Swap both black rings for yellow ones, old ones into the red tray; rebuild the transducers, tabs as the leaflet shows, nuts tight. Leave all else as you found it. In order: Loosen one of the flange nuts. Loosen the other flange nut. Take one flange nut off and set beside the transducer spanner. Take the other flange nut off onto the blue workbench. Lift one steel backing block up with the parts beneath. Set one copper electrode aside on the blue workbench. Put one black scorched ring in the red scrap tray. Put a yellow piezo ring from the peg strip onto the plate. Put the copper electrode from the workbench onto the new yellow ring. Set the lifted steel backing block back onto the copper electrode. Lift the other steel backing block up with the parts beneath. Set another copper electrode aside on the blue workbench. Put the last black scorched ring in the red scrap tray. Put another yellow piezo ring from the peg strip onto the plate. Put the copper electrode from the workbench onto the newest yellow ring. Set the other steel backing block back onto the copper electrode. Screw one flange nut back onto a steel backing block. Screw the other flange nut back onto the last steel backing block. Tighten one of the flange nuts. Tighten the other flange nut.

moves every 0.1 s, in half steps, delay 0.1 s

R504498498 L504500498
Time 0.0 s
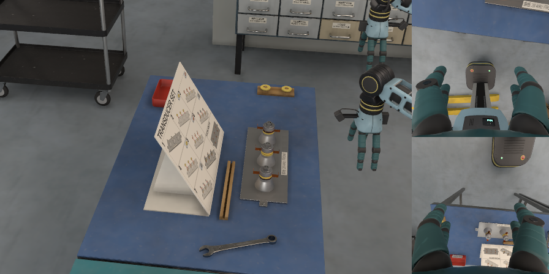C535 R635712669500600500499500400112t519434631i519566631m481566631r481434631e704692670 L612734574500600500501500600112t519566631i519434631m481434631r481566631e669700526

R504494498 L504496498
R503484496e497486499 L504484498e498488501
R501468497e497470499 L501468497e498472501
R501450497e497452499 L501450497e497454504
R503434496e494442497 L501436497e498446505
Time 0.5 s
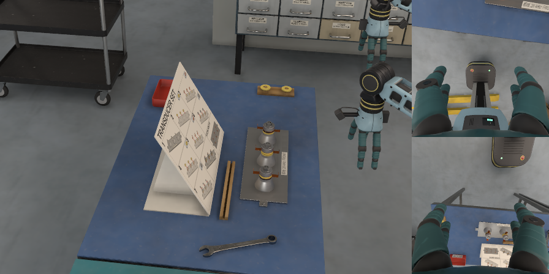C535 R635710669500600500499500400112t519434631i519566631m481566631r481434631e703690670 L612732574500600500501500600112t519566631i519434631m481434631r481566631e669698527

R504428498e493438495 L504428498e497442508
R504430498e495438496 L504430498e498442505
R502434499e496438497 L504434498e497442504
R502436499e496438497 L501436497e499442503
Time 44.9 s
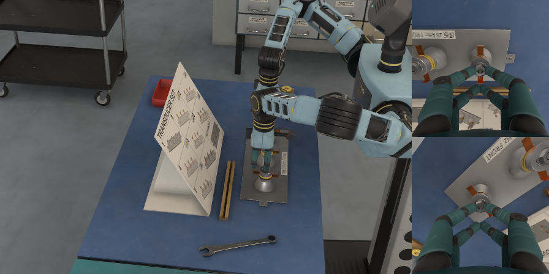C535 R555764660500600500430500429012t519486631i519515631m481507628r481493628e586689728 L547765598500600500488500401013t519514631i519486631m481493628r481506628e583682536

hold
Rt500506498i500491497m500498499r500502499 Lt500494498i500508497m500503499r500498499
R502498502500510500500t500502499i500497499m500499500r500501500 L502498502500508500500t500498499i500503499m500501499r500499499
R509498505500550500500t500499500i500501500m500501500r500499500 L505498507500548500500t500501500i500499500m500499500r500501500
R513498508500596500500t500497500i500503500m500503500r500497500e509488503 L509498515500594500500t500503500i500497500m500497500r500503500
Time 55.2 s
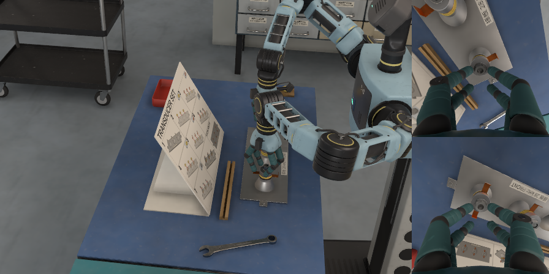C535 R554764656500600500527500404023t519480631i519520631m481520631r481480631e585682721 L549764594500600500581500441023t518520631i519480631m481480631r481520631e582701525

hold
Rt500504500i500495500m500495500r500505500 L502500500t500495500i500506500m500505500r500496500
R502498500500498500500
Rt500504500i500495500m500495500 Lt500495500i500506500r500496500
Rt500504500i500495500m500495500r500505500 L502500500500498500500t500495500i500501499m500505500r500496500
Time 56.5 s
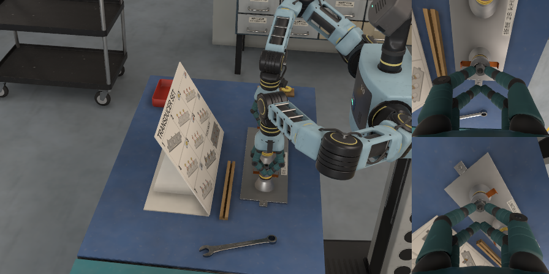C535 R556764653500600500581500442013t519486630i519514631m481506628r481493628e583685721 L552764593500600500600500504013t518514631i519485631m481494628r481507628e583700524

R526500498500336500500e496522515 L524498512500334500500
R527500504500334500500 L521498517500332502500
R526500510500334500500e507506515 L516498522500332500500
R524500512500334500500e509506517 L512498524500332500500
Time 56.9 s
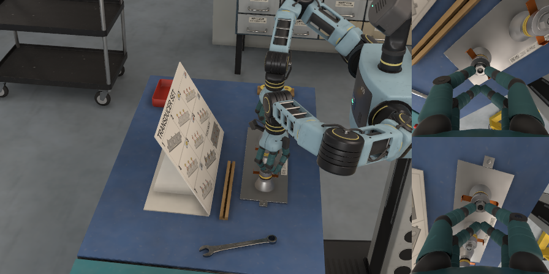C535 R560764653500600500597500523013t519486631i519515631m481506628r481493628e582688722 L555764595500600500561500579013t518514631i519485631m481494628r481507628e584697525

R521500519500334500500e515496516 L506498525500332500500
R516500522500334500500e515498518 L500498526498332500500
R510498525500334500500 L494498525498332500500
R506500525502336500500e515498518 L489498522498332500500
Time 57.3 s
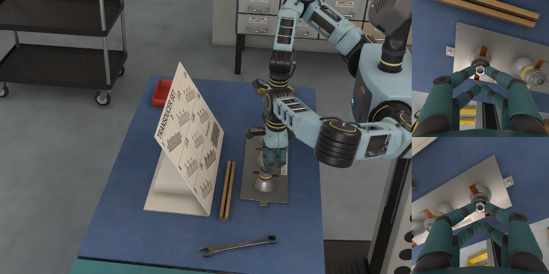C535 R563764655499600500545500589013t519486631i519514631m481506628r481493628e584688725 L556764598500600500479500598013t518514631i519485631m481494628r481507628e582694528

R500500526502336500500 L485498519500334502500
R496500525502336500500e517494515 L482498515500334502500e494476525
R490498524500334500500e513500516 L479498509500334502500e496474525
R485498521500334500500e509506515 L477498506500332500500e498474523
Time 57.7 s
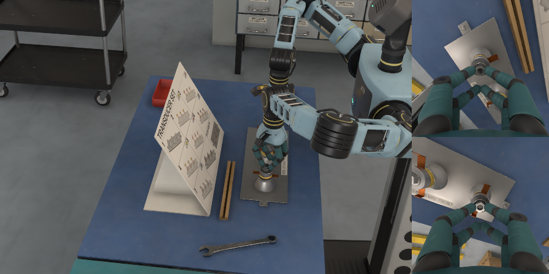C535 R563764659500600500461500592013t519486631i519514631m481506628r481493628e586688728 L554764601500600500412500547013t518514631i519485631m481494628r481507628e580691532

R481498517500334500500e505500507 L476498500500332500500e499476520
R478500512500334500500 L477498494500332500500e503478516
R477498506502334500500 L480498489498332500500
R476498502502334500500e492500491 L481498485498332500500
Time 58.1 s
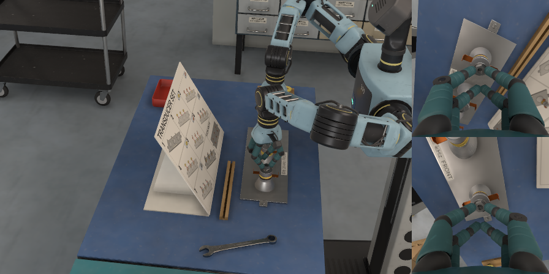C535 R560764661500600500405500530012t519486631i519514631m481506628r481493628e588688730 L550764602500600500407500462013t518514631i519485631m481494628r481507628e580687535

R477498496500334500500e492494487 L487496480498334500500
R478498491500342500500e488500488 L490496477500342502500
R485498492500382502500 L495496483500382502500
R493498495500430502500 L498498490500428500500
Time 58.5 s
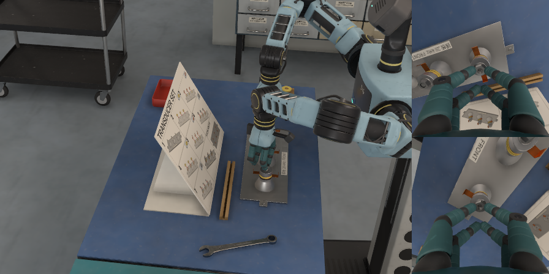C535 R556764661500600500414500448012t519486631i519514631m481506628r481493628e587688728 L547764599500600500468500405012t518514631i519485631m481494628r481507628e582684536

R498498498
hold
L502498500
hold
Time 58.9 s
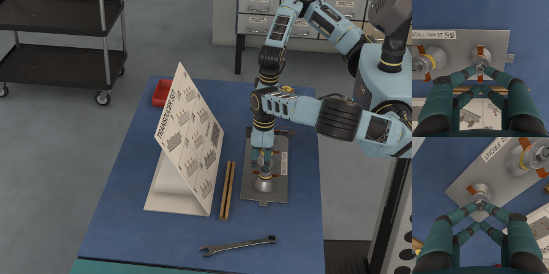C535 R555763660500600500427500431012t519486631i519514631m481506628r481493628e586689728 L547764598501600500489500401012t518514631i519485631m481494628r481507628e583683536

R502496500500500500500 L502496500
R502484500 L502484500
R503472504500502500500 L502466500
R508474525500514500500i500492497m500498499r500502499 L501442494500502502500
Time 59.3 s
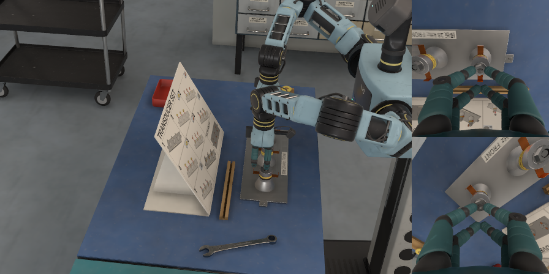C535 R555762661500600500427500432000t519491629i519507629m481506628r481493628e586688728 L547762598501600500489500401012t518514631i519485631m481494628r481507628e583682535

R517484554500530500500i500496499m500497499r500503499 L499430484500508502500
R527500591500552500500t500502500i500496499m500495499r500505499e567504564 L491454447500524500500
R536512620500568500500t500497502i500503502m500503502r500497502e591518584 L483492408500544500500
R541522639500580500500t500500501i500499500m500498500r500502500e611540595 L477534374500558498500e535566415
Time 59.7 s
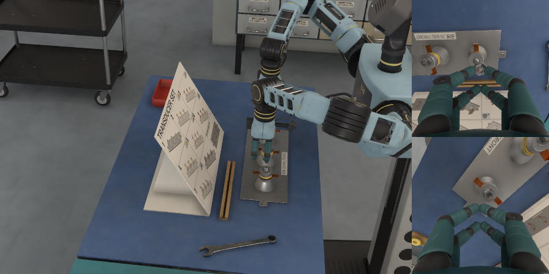C535 R558760669499600500417499444000t519492629i519505628m481507629r481493629e591688733 L546754594500600500483500402012t518514631i519485631m481494628r481507628e586681533

R544526647500584500500t500498502i500505503m500504502r500496502e624570599 L475562360498564500500e538584411
R547528648502586498500i500505502e633598592 L477580358498564500500e537598415
R540524621502572498500 L481574386498550500500
R527518579 L490550427498532500500
